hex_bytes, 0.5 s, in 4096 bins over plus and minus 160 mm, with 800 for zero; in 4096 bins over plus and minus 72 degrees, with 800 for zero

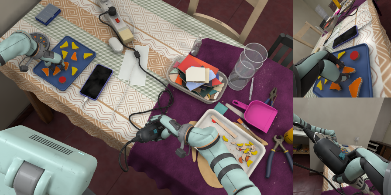R 77 994 361, -65 75 -9, -40 -24 88, 28, tips 10 14 105, 17 56 107, 2 53 106. L -285 1139 671, 0 100 0, -99 0 -15, 8, tips 13 -25 105, 13 -55 105, 5 -37 58. Base. Camera 1155, 6 90 44, 100 -7 0

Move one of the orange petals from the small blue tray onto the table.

800800800800800800D5E80080080080080080080080080080480368F800800800FFF800800800800800800800800800800800800
